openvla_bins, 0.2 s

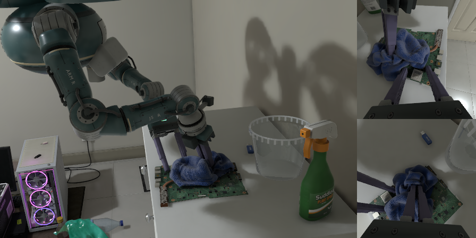R 80 115 1118, 29 69 66, 77 24 -59, 6. L -6 127 1156, 31 91 -28, -91 20 -37, 50. Camera 1512, -6 -93 -37

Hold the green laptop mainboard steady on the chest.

131 130 124 128 128 128 14 128 128 128 128 128 128 158
